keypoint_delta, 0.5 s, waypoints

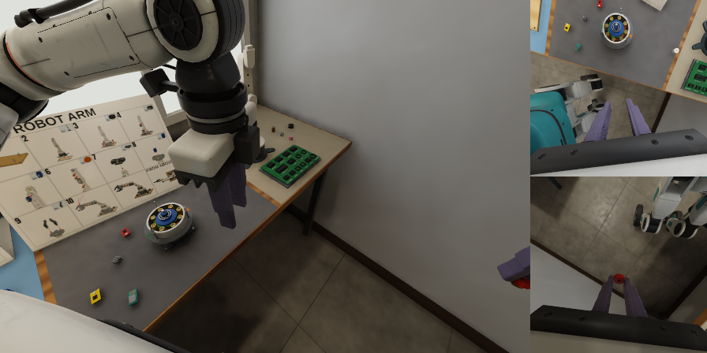R 425 344 128, 0 100 1, -95 0 31, 24. L -53 275 208, 0 100 0, 31 0 95, 36. Base. Head 18 43. Camera 494, 0 69 73, 100 0 0

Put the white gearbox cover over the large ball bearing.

R501501504478500505521500491 L501502503499499500499499500 B503500553 E500500
